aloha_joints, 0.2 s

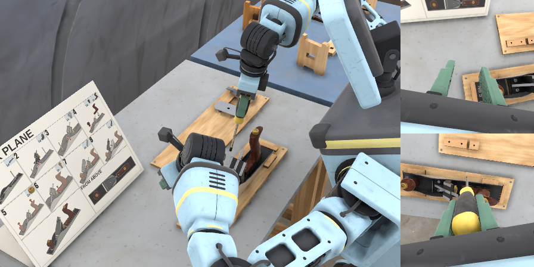R joints 150 12 -99 100 -66 80 64, 434 19 234, 15 4 -99, 35 -94 2, 29. L joints 135 77 -95 133 -99 68 39, 469 293 179, 54 -20 -82, -34 -94 1, 41. Torso joints 406. Base. Camera -51 990 1025, 42 -65 -63, -84 -54 0
[2.357, 1.351, -1.662, 2.315, -1.736, 1.187, 0.678, 0.37, 2.623, 0.206, -1.732, 1.738, -1.150, 1.405, 1.111, 0.26, 0.406, 0.000, 0.000, 0.000]

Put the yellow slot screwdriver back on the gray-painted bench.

[2.360, 1.351, -1.660, 2.314, -1.733, 1.190, 0.678, 0.37, 2.607, 0.274, -1.703, 1.812, -1.276, 1.349, 0.830, 0.00, 0.406, 0.000, 0.000, 0.000]
